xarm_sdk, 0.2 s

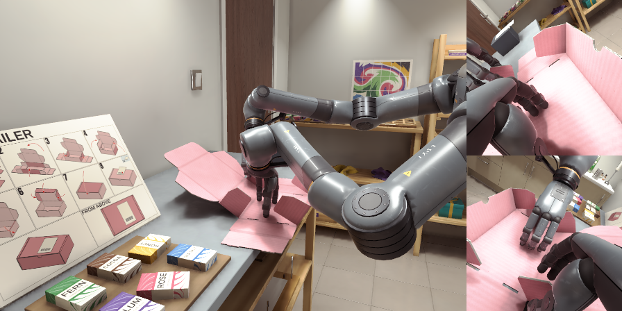R 622 -51 927, -18 -2 -98, -13 99 0, 39, tips 17 19 124, 26 75 125, 6 75 125, -15 75 121. L 541 91 879, 1 -1 -100, -24 97 -2, 75, tips 17 -1 124, 28 -93 125, 6 -93 125, -17 -92 121. Base. Camera 209 938 1240, 45 -86 -24, -89 -46 -1
right.set_servo_cartesian([622.3, -50.5, 927.5, 179.9, -10.6, -172.5])
right.set_gripper_position(350)
right.move_thumb(17.2, 19.2, 123.7)
right.move_index(26.1, 75.2, 125.1)
right.move_middle(5.6, 75.2, 124.8)
right.move_ring(-15.1, 75.1, 120.7)
left.set_servo_cartesian([540.9, 91.0, 878.7, -179.1, 0.4, -166.3])
left.set_gripper_position(666)
left.move_thumb(17.0, -0.9, 123.6)
left.move_index(27.7, -92.5, 125.1)
left.move_middle(5.6, -92.6, 124.9)
left.move_ring(-16.7, -92.4, 120.8)
base.move(0.0, 0.0, 0.0)

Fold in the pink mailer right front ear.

right.set_servo_cartesian([624.4, -50.3, 925.5, 180.0, -10.7, -172.6])
right.set_gripper_position(351)
right.move_thumb(17.2, 18.8, 123.8)
right.move_index(26.2, 75.5, 125.4)
right.move_middle(5.6, 75.9, 125.1)
right.move_ring(-15.5, 74.9, 120.6)
left.set_servo_cartesian([540.7, 91.5, 867.0, -178.4, -0.1, -166.4])
left.set_gripper_position(528)
left.move_thumb(17.6, -7.4, 124.7)
left.move_index(27.6, -92.7, 125.1)
left.move_middle(5.6, -92.7, 124.0)
left.move_ring(-17.1, -93.0, 120.5)
base.move(0.1, 0.0, 0.0)
